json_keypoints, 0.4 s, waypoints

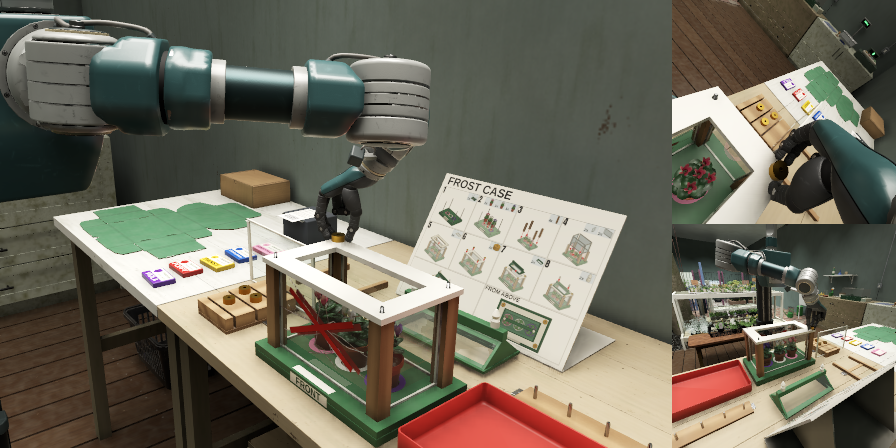R 536 -37 212, 0 -1 -100, -31 95 -1, 27, tips 15 26 124, 24 69 125, 7 69 125, -10 40 66, -21 39 60. Base. Camera -129 -849 565, 60 74 -30, 78 -63 1
{"arm": {"points": [535.9, -35.8, 332.1, 543.4, -59.4, 212.4, 528.6, -14.3, 211.9], "thumb": [15.2, 26.3, 124.5], "index": [23.9, 68.6, 125.3], "middle": [6.5, 68.9, 125.3], "ring": [-9.8, 39.9, 66.0], "little": [-21.1, 38.8, 59.6]}, "base": [0.0, 0.0, 0.000]}

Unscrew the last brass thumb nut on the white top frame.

{"arm": {"points": [534.3, -34.3, 332.5, 538.1, -52.8, 212.6, 532.9, -16.6, 212.4], "thumb": [14.8, 27.6, 124.5], "index": [23.9, 60.2, 125.4], "middle": [6.5, 60.5, 125.3], "ring": [-9.9, 40.0, 66.1], "little": [-21.0, 38.8, 58.8]}, "base": [-0.2, -0.7, -0.001]}
